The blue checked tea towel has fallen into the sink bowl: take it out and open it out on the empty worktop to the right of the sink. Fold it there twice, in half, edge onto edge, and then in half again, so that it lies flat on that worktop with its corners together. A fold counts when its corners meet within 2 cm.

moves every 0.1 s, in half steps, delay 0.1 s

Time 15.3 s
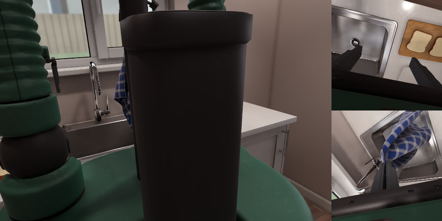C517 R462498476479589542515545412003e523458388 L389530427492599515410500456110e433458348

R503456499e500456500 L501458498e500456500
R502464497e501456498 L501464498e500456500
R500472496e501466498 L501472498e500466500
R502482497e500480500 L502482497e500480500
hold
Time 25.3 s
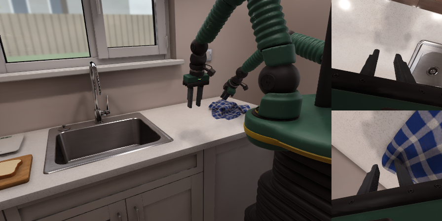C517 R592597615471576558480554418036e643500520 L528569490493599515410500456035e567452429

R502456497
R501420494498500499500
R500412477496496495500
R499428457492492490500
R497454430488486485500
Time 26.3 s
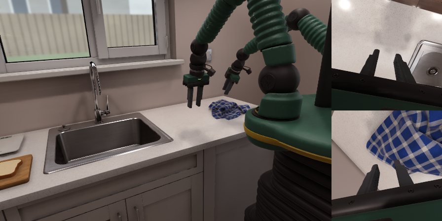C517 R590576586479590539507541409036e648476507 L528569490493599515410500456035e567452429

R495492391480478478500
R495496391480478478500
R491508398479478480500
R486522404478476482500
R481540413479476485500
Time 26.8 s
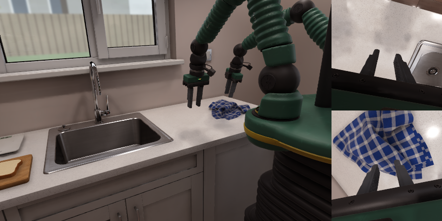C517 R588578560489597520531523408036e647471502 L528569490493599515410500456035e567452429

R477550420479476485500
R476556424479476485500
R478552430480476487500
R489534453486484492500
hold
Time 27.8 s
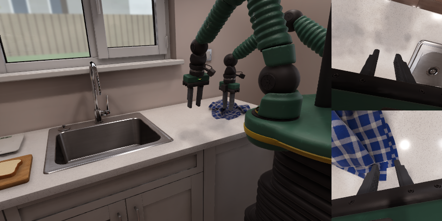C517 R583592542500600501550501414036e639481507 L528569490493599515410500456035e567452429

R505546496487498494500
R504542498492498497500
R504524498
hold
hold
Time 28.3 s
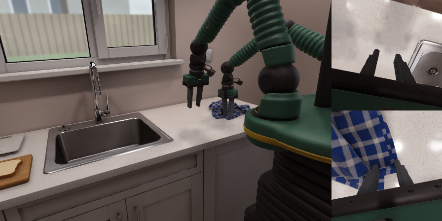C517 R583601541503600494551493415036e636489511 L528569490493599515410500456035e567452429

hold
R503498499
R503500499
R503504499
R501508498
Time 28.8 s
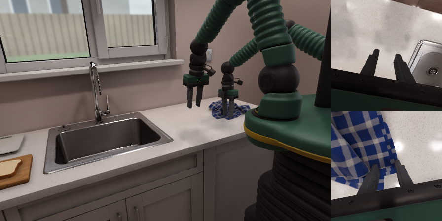C517 R584601541503600494551493415036e636489511 L528569490493599515410500456035e567452429

R501510498
R501510498
R501496498
hold
hold
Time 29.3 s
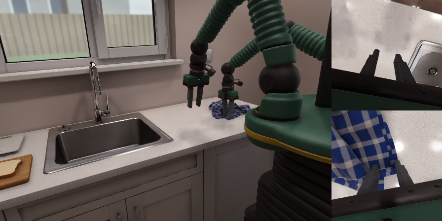C517 R583602541503600494551494414036e636489511 L528569490493599515410500456035e567452429

R503500499
hold
hold
hold
R506498490
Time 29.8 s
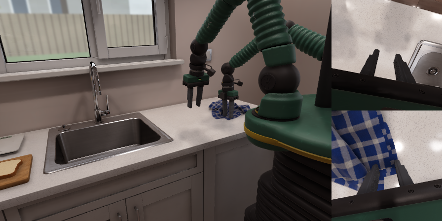C517 R583602541503600494551493414036e636489511 L528569490493599515410500456035e567452429

R513498480
R516498477
R516498477498500499500
R514498478
R513498480
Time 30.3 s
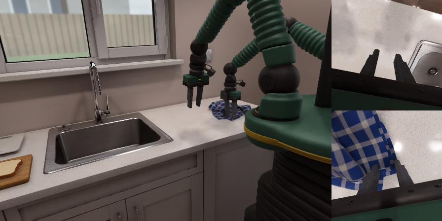C517 R586602536504600494551493415036e637486509 L528569490493599515410500456035e567452429

R508498486
hold
hold
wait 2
R501496498508492505500
R498494499517486511500
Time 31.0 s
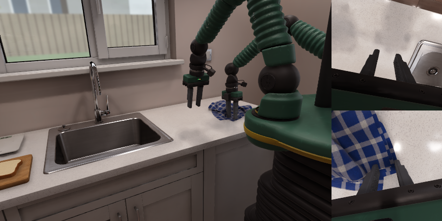C517 R587602535503600494552493415036e638483508 L528569490493599515410500456035e567452429

R498500499515488509500
R499506497
R500506500
hold
hold
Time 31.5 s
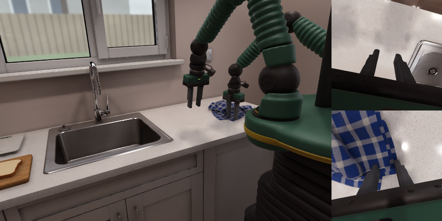C517 R587603535498600503558503418036e638481506 L528569490493599515410500456035e567452429

hold
R503496499
R503490499500500500500
R501492503502500501500
R500496507503500502500
R501504506
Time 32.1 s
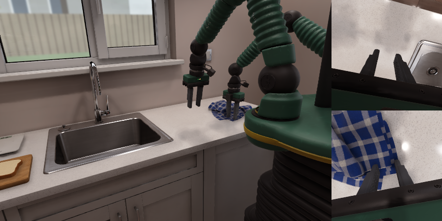C517 R587602536498600504558504418036e639480506 L528569490493599515410500456035e567452429

R502508501
hold
hold
hold
R501504498502500501500
R501504498503500502490
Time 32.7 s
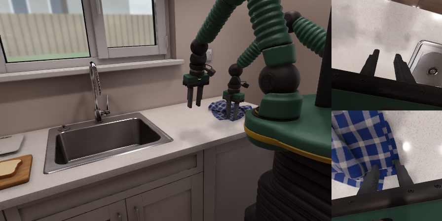C517 R587603536497600504558505418036e638480506 L528569490493599515410500456035e567452429

R501504498503500502490
R500506500502500501490
R502506501500500500490
R502506501499500502490
R502506501499500502491
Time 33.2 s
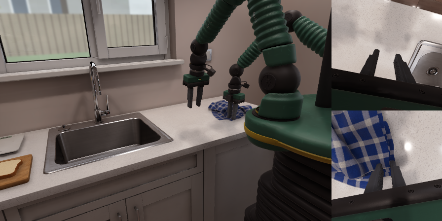C517 R587603536497600506558507419015e638480506 L528569490493599515410500456035e567452429

R502506501500500500493
R502506501500500500495
R502506501500500500495
hold
hold
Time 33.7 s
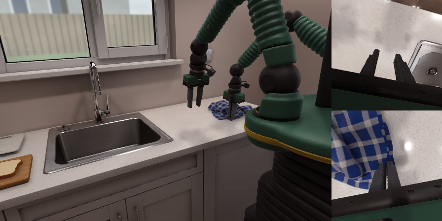C517 R587603536496600506558507419007e638480505 L528569490493599515410500456035e567452429

hold
R503496499
R501488498500502500514
R499488502498502499500
R494490506497500498532
R490492508
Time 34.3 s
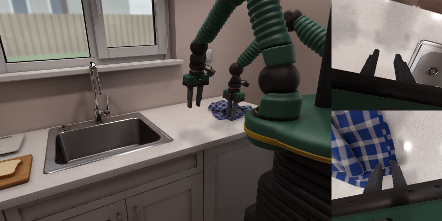C517 R586601537497600505557506418035e639480505 L528569490493599515410500456035e567452429

R490494508498500499500
R495494504498500499500
hold
hold
hold
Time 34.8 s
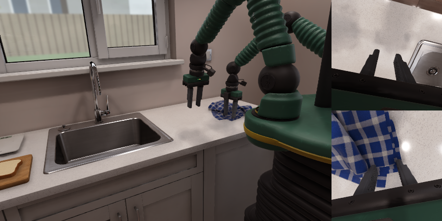C517 R584600538498600504558504418044e638481506 L528569490493599515410500456035e567452429

hold
R501506498
R503514499
R503516499
R503510499500500500493
R501504498502500501500
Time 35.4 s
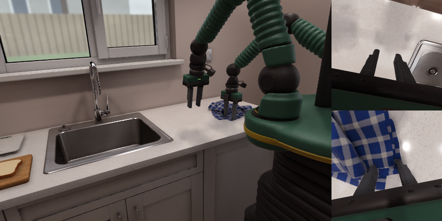C517 R584603538498600504558504418039e637482507 L528569490493599515410500456035e567452429

R501504498502500501490
R503504499502500501500
R502504501502500501497
hold
hold
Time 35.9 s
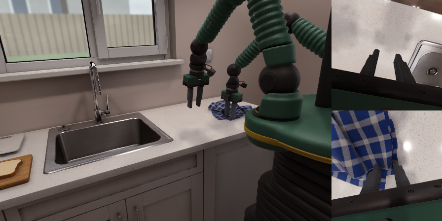C517 R584603538497600505558506418028e637482507 L528569490493599515410500456035e567452429

hold
R502504501500500500490
R502504501500500500490
R502504501500500500497
hold
hold
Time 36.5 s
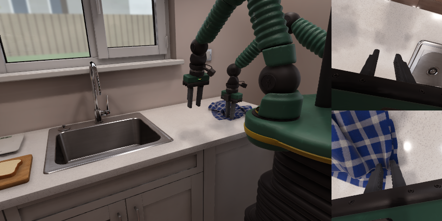C517 R584603538497600505557506418017e637482507 L528569490493599515410500456035e567452429

hold
R503504499499500502492
R503502499499500502492
R503502499500500500500
R503502499500500500495
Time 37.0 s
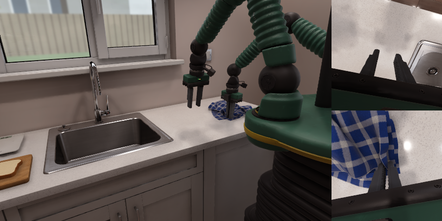C517 R584603538497600505557506418009e637482507 L528569490493599515410500456035e567452429

hold
hold
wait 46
R512466503500502500500 L503498502499484497500
R524434508498506499500 L506500509499470494500
R530426512500514500500 L512502522499462494500
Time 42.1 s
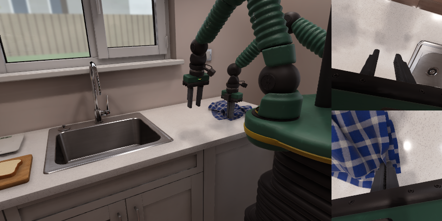C517 R586599539497600505556506418002e640478505 L528569491493599514414501449035e567453430

R534440514501522503500 L520506532499462494500
R537452516502530504500 L525508544499462494500
R539458517502532504500 L526512549499462494500
R538460519502534504500 L528512550499462494500
R539460517502534504500 L528510550500462493500
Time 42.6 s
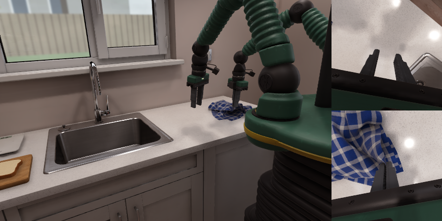C517 R594585543495600507536509407002e648469499 L533572501494599510436504423035e568457440

R539462517504534505500 L526510549500462493500
R539462517504532505500 L526512549499462494500
R541464518502532504500 L532514548499462494500
R544466520502530504500 L538518549500462496503
R547470520501530506500 L546522547499462497500
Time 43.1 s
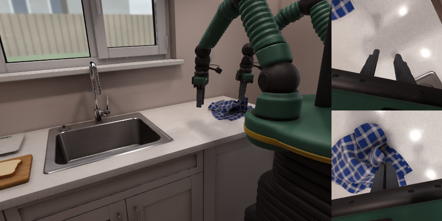C517 R604576548494599512506512401002e654462493 L540576514496600507467505406035e570463452

R548472521501528506500 L552526544499462497503
R548472521503526507500 L555528544498462496500
R550474522503526507500 L557530545498462496500
R550476522501526506500 L557530545498462496500
R549474523501526506500 L558530543499464497505
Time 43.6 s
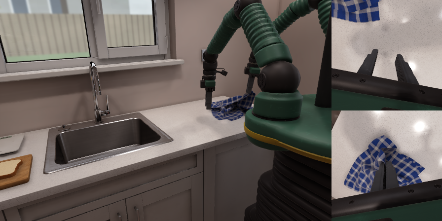C517 R617570554492598516481514403003e660458489 L554584527498600503501503400041e577472464

R549474523502526504500 L558530543499462497500
R546476521502524504500 L553528540499464497500
R529484511501516503500 L534518526499478497500
R511492502 L514504508
hold
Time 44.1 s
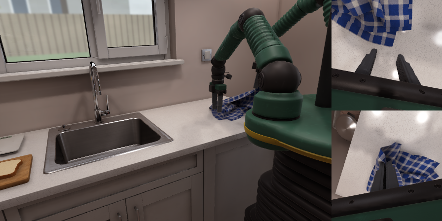C517 R627565559491598518463514408003e664457487 L566591536499600500528501404046e582481471

hold
hold
L498498496
hold
R498496496
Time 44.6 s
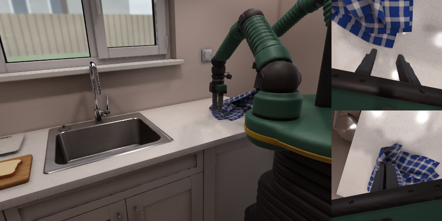C517 R627565559491598518463514408003e664457487 L566591536499600501528501404046e582480471

R496496495
hold
hold
hold
L508520503501502498500
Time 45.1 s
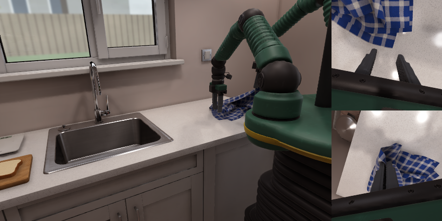C517 R627565559491598518463514408003e663457487 L566591536499600501528501404046e582480471

L513544506501504498500
L511556505500504500500
L508550503
L503528499
hold
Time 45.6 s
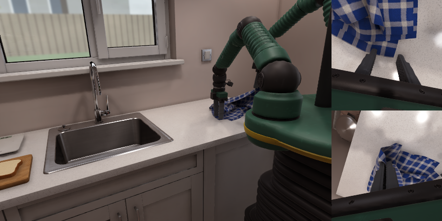C517 R627565559491598518463514408003e663457487 L568602538500600501525501403046e583487475

L499496497
hold
hold
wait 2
L496496495
hold
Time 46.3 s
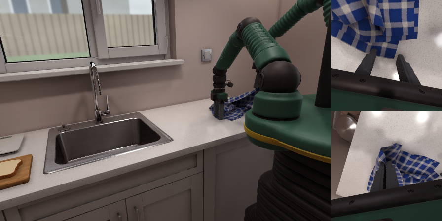C517 R627565559491598518463514408003e663457487 L568602538500600501525501403046e582487475

hold
L499498497
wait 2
L499500497
L499504497
L499508497
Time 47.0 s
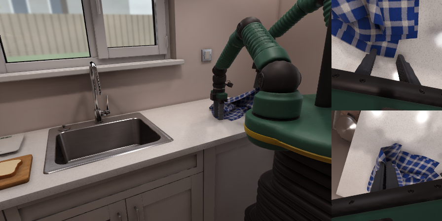C517 R627565559491598518463514408003e663457487 L568603538500600501525501403046e582488475

L499508497
L499508497
L499498497
hold
hold
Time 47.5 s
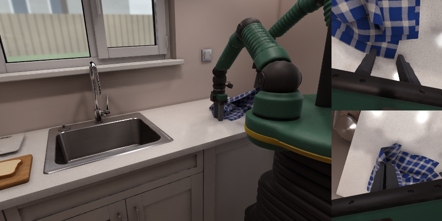C517 R627565559491598518463514408003e663457487 L568604537500600502525502403046e582488475

hold
hold
hold
hold
L499500497500502500500
L499502497502502501491
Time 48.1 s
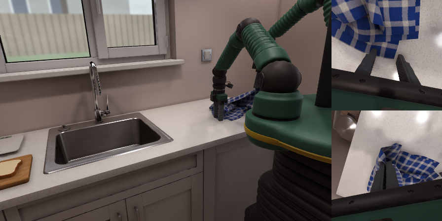C517 R627565559491598518463514408003e663457487 L568604538500600501525501403046e582488475

hold
L500502496500500500488
L500502496500500500500
L499502494502500501490
L499502494502500501490
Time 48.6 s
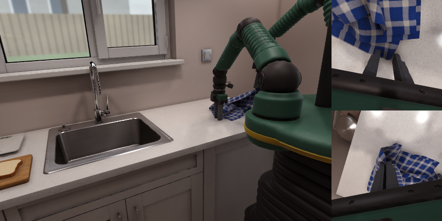C517 R627565559491598518463514408003e663457487 L568604538499600503525503403023e583487475

L499502494502500501490
L499502494502500501490
L499500494502500501495
L499500494500500500495
hold
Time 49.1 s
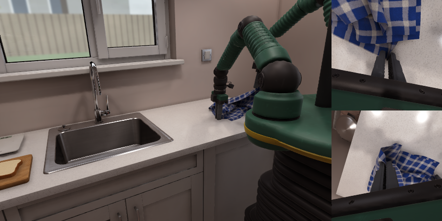C517 R627565559491598518463514408003e663457487 L568604538498600505525506403003e583486474

hold
hold
hold
Le478502501
Le456500499
Le444500498
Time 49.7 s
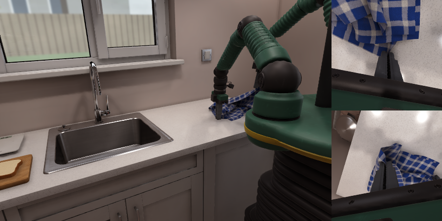C517 R627565559491598518463514408003e663457487 L568604538498600505525506403003e579486474

L498502496e443504497
Le441508496
Le441512496
Le441516496
Le439520495
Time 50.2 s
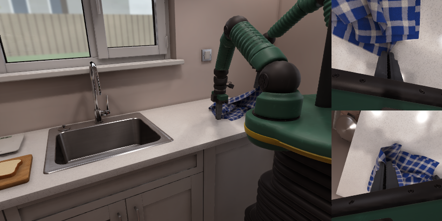C517 R627565559491598518463514408003e663457487 L568604538498600505525506403003e565487473

Le438524494
Le438530494
L498494496500502500500e441530492
L488458493500514500500e454500479
L480424490501524503500e471470468
